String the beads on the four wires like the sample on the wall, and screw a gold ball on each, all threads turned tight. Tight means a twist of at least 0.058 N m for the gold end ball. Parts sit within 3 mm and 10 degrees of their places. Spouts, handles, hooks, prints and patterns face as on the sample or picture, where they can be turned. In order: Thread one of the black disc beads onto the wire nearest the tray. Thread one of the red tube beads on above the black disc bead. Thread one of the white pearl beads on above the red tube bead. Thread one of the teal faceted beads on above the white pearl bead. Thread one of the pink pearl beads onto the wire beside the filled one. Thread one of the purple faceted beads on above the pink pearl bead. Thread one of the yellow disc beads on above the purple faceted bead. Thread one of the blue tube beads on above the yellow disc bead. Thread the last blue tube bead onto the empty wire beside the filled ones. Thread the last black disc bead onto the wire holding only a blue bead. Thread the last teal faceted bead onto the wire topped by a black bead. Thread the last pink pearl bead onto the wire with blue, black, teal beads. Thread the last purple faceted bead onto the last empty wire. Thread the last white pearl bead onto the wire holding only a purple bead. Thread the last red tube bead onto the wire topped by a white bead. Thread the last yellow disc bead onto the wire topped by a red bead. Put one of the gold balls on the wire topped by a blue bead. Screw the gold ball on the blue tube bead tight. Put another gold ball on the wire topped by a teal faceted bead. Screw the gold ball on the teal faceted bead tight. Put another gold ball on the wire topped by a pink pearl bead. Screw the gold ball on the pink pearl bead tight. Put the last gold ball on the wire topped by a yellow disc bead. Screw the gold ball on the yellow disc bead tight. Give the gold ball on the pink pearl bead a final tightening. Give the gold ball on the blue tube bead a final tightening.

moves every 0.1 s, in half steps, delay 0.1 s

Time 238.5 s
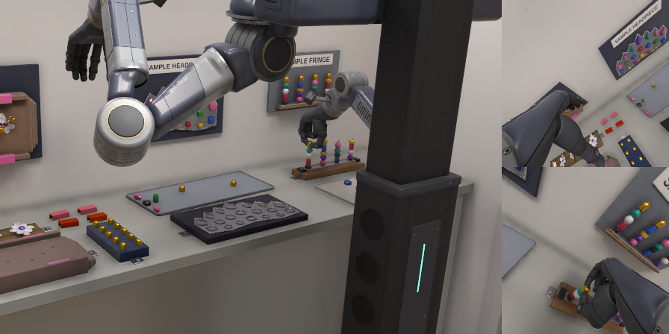C518 R551632703498600504457495590003t517533606i518559608m506543568r491540561l479540555e604621623 L431570593501600500556500417096t515512623i521394624m504394625r487393622l472396602e455576520

R504502495498588499500m500500497r500501497l500500498
R503500497501586498500t501502499i501496498m500500499r500500499l500500499
R501500498501580498500t499500501i500499500m500500502r500500501l500500501e483478604
R501498498500562500500t499498500i500501500m500500502
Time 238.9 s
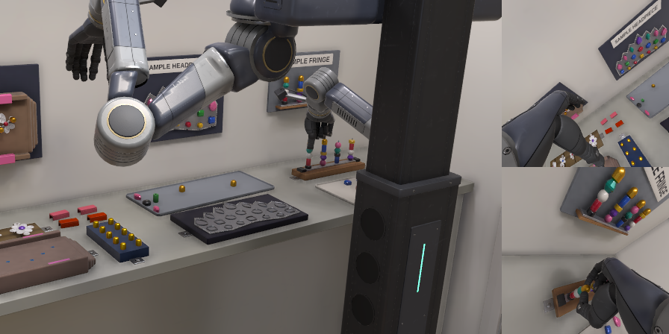C518 R552632702501600505523495597003t518534606i518559608m506543565r490540558l479540552e605619638 L431570593501600500556500417096t515512623i521394624m504394625r487393622l472396602e455576520

R503498500500530500500t499497500i499503500
R503500500t500495501i500504499
R504500498500500500500t500494501i499506499m500500502r500500502l501500501
Rt500497500m500500505l500500503
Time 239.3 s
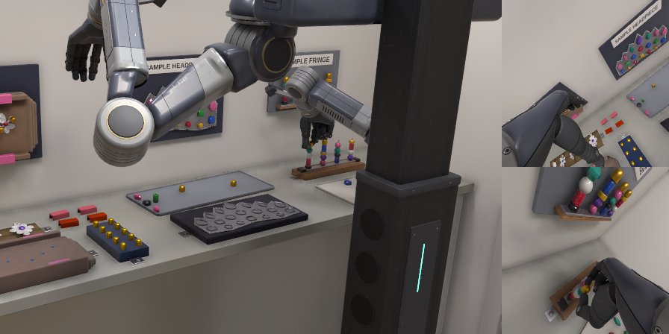C518 R552632702503600505549494587007t517530606i518562608m506543567r490540559l478540554e602616647 L431570593501600500556500417096t515512623i521394624m504394625r487393622l472396602e455576520

Rm500500506
R502500501500486500500m500500505r500500502l500500503
R502500501500456500500r500500502
R503500500499432502500m500500502r500500502l500500502
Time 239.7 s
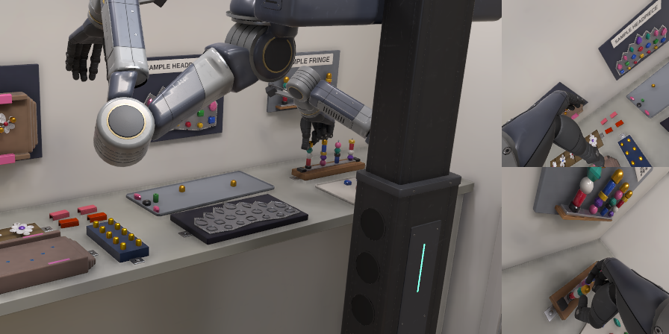C518 R552632702503600505545494589013t517527606i517567607m506543572r490540562l478540557e603617646 L431570593501600500556500417096t515512623i521394624m504394625r487393622l472396602e455576520

R503498500499418502500r500500502e517516409
R500498500500412500500r500500502
R499496502502410501500r500500502
R500498503502410501500l501499501
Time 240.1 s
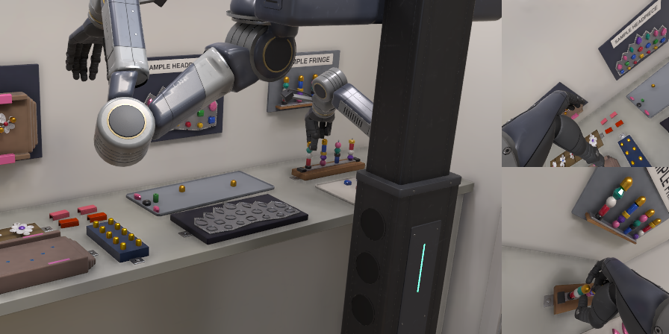C518 R552632702500600504488496599013t517527606i517567607m506543574r490540564l478540558e606620628 L431570593501600500556500417096t515512623i521394624m504394625r487393622l472396602e455576520

R502498504502408501500t500505500i500496500e528496516
R500500503502400501500
R502500501502394501500i500496500e587466589
R503500500500390500500t500498500i501495500
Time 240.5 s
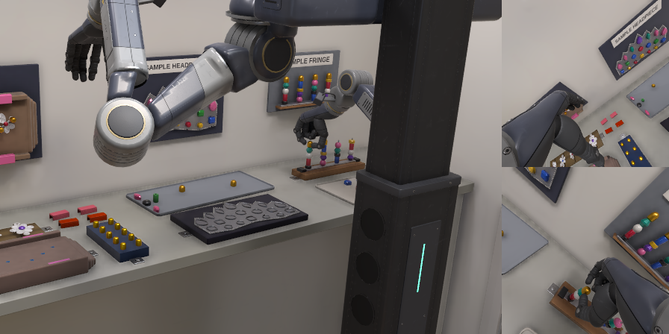C518 R551632703497600504425495566009t517530606i518564607m507543574r490540566l479539559e611619630 L431570593501600500556500417096t515512623i521394624m504394625r487393622l472396602e455576520

R503500500498394499500
R500500500499410502500i501495501
R498498499499446502500t500499500i499500500
R503498497500506500500t500502499i500498499m500500499
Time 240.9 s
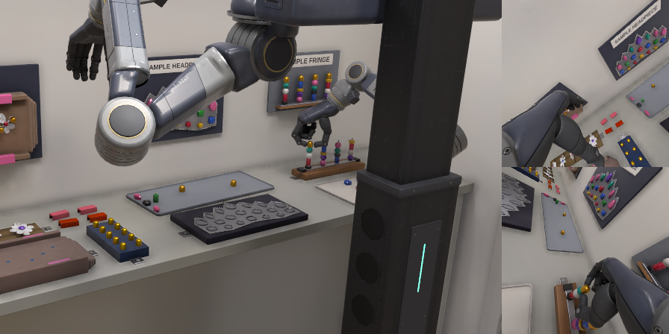C518 R551632703495600500400495496008t517528607i518560608m507543574r490540566l479539559e625608652 L431570593501600500556500417096t515512623i521394624m504394625r487393622l472396602e455576520

R504500495500560500500t500505498i500497497m500500497r500501498l500500498
R504500495500592500500t501506498i501495497r500500497l501500497e468550408
R504498498500606500500m500500497
R503496500500608500500t501505499i501494498m500500497r500500497l501501497
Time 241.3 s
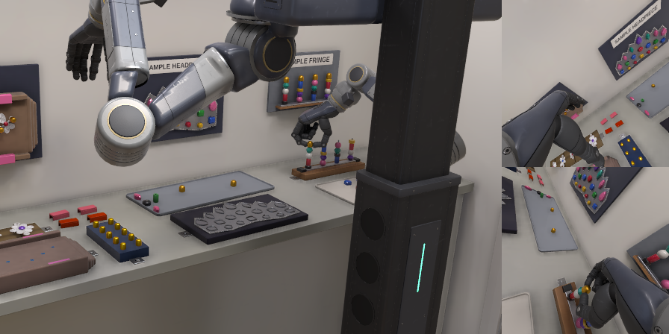C518 R551632703495600501404495529004t517532605i518559607m507543572r490540564l479539558e622613642 L431570593501600500556500417096t515512623i521394624m504394625r487393622l472396602e455576520

R504496498500606500500m500500497r500500497
R503498497501598498500i501494498m500500497l500500498
R503500497501592498500m500500497r500500497l500500498
R503500497500590497500m500500497l500500498
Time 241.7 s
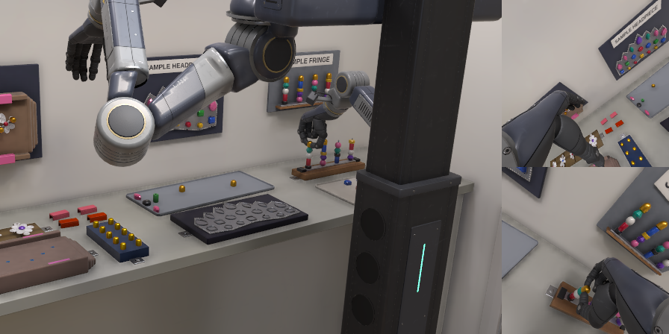C518 R551632703498600504454495588003t518533606i518558608m507543568r490540561l479540555e605621624 L431570593501600500556500417096t515512623i521394624m504394625r487393622l472396602e455576520

R504502495500590497500
R503500497501588498500t500503499i501495498
R501498498501582498500t500501500i500499500m500500501r500500501l500500501e484478602
R501498498501566498500t500499500i500501500
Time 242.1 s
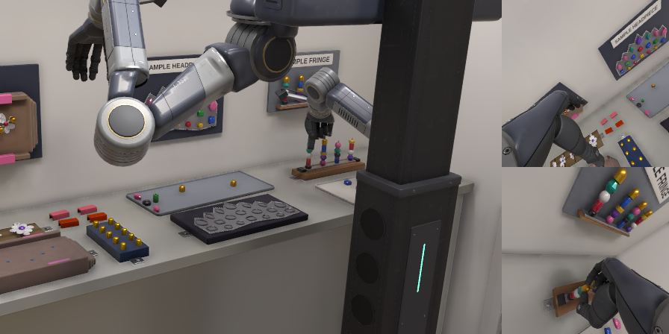C518 R552632702501600505520495598003t518533606i518559608m507543566r491540559l479540553e606619638 L431570593501600500556500417096t515512623i521394624m504394625r487393622l472396602e455576520

R501498498500536500500t500497501i500503500
Rt500496500i500503499
Rt499494500i499506500m500500501r500500501
R503500500500500500500t500497500i499505500m500500504r500500502l500500502
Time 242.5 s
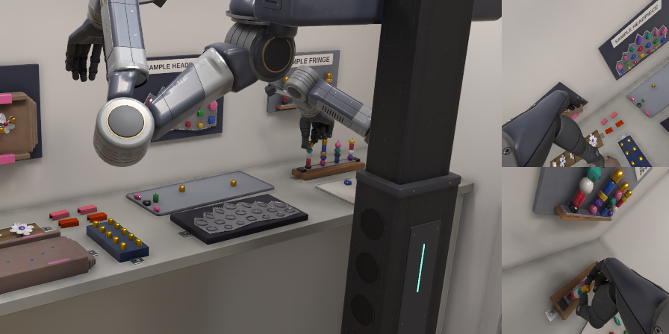C518 R552632702503600505549495587007t518530607i518562608m507543567r491540560l479540554e602616648 L431570593501600500556500417096t515512623i521394624m504394625r487393622l472396602e455576520

Rt500499500m500500506l500500503
Rr500500502l500500503
R503500500500490500500m500500504r500500502
R503500500500462500500l500500502
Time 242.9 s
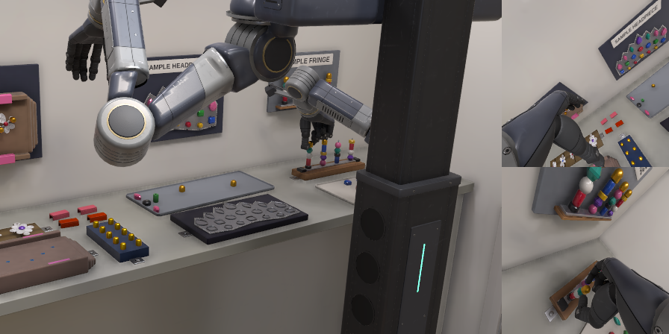C518 R552632702503600505549495587012t517528607i517567608m507543572r491540562l478540557e602616648 L431570593501600500556500417096t515512623i521394624m504394625r487393622l472396602e455576520

R503500500499436502500r500500502e533516433
R503500500499420502500r500500502
R503498500502412501500
R500496500502410501500r499501502l501499501e488512419
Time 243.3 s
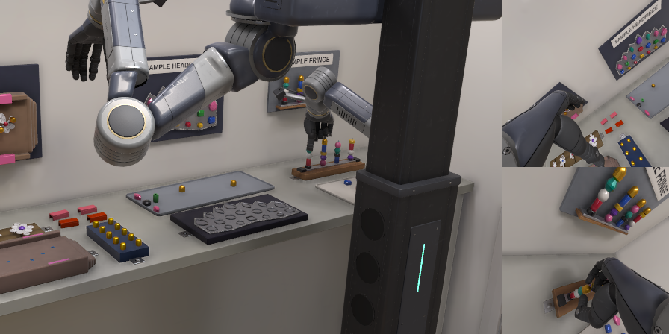C518 R552632702501600504508496600012t517528607i517567608m507543574r491540564l478540558e607619635 L431570593501600500556500417096t515512623i521394624m504394625r487393622l472396602e455576520

R497496503502412501500
R500498506502410501500t500505500i501495500
R503500503502404501500e546490542
R504500501502398501500i501495500
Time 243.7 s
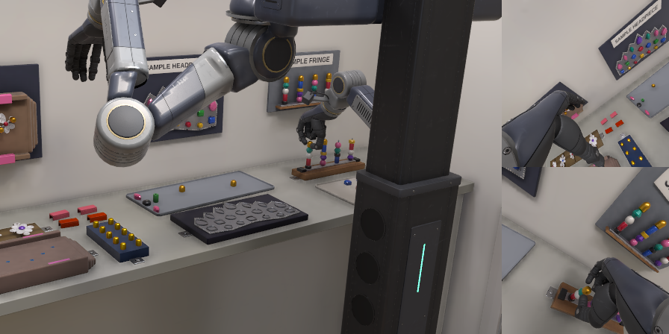C518 R551632703498600504443495582011t517528607i517566608m507543574r490540566l479539559e608620626 L431570593501600500556500417096t515512623i521394624m504394625r487393622l472396602e455576520

R503500500500394500500t500498500i501495500
R502500501500392500500i500495500
R502500501499404502500i500495500
R500498500499430502500t500500499i500499499
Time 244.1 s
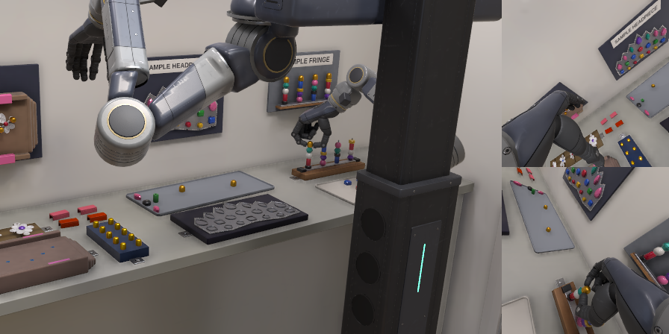C518 R551632703495600502402495517006t518530607i519559608m507543574r490540566l479539560e623612645 L431570593501600500556500417096t515512623i521394624m504394625r487393622l472396602e455576520

R503498497498488499500t500504499i501497498m500501499r500500499l500500499
R505500497498546499500t500506498i501495497m500500497r500500497l500500497
R505500497500584500500t500506498i501495497l501500497
R504500495500602500500t501506498i501493497m500500497r500500497
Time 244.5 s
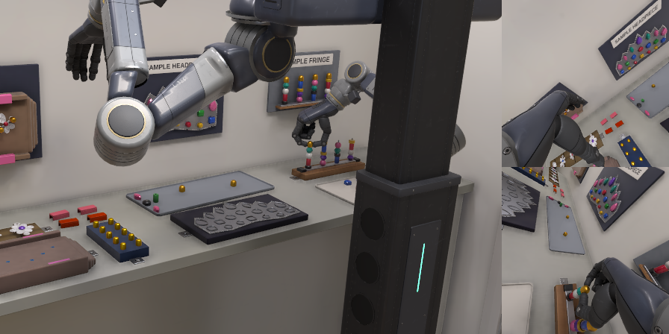C518 R551632703495600500400495505005t517531606i519558608m507544573r490540565l479539559e624610649 L431570593501600500556499417096t515512623i521394624m504394625r487393622l472396602e455576520

R503498497500608500500m500500497r500500497l501501497
R501498498498608499500m500500497
R503498497498602499500m500500497r500500497
R503500497501594498500m500500497r500501497l500500498
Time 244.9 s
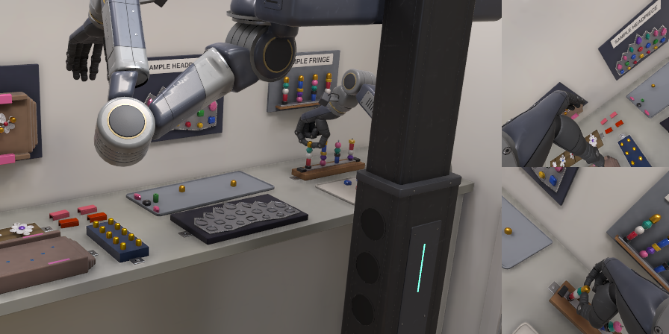C518 R551632703496600503434495575003t517533606i518558608m507543569r490540561l479540555e609620627 L431570593501600500556500417096t515512623i521394624m504394625r487393622l472396602e455576520

R501502496500590497500e505498525
R502502494500590497500m500500497r500501497l500500498
R503502497501590498500t501503498i501494497
R501500498501584498500t500501499i500498499m500500499r500499500l500501500
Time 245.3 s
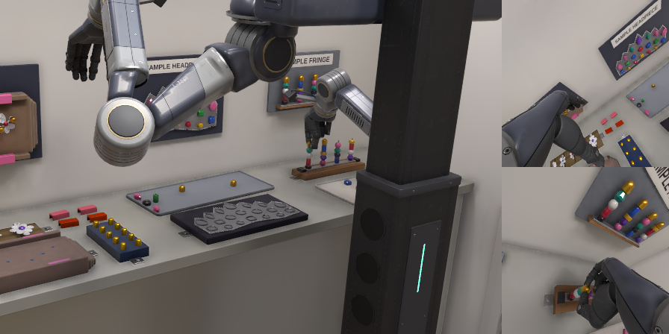C518 R552632703500600504498495600003t517533606i518558608m507543566r490541558l479540553e606620630 L431570593501600500556500417096t515512623i521394624m504394625r487393622l472396602e455576520

R500498497501574498500t500499500i500501500m500500502r500500502l500500501
R501498498501546498500t500498500i500502500r500500502
R501498498498516499500t500496501i500503500
Rt500495500i500504500
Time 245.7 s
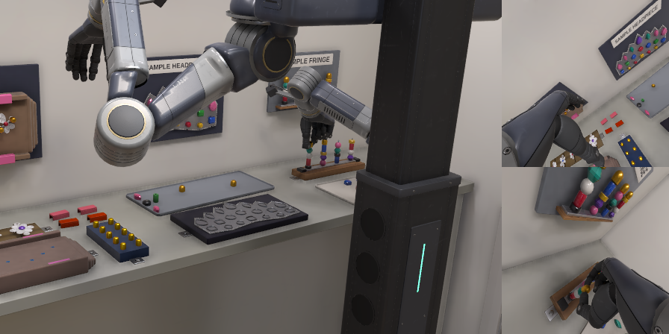C518 R552632702502600505548494588005t517532606i518560608m507543566r490541559l478540553e602616646 L431570593501600500556500417096t515512623i521394624m504394625r487393622l472396602e455576520

Rt500494501i499507500m500500503r500500502l500500502
R503500500500498500500t500498500i499505500m500500505r500499505
R502500501500474500500m500500506e517504483
R502500501500444500500i500500499r500500504l500500502
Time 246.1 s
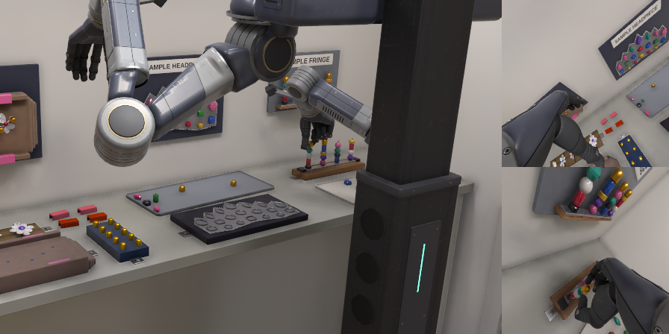C518 R552632702502600505549495587014t517526607i517567608m507543569r490541561l478540555e602616647 L431570593501600500556500417096t515512623i521394624m504394625r487393622l472396602e455576520

R503500500500426500500m499500503r500500502
R503500500500416500500r500500502e509518403
R502498501502410501500l500500502
R500496503502410501500
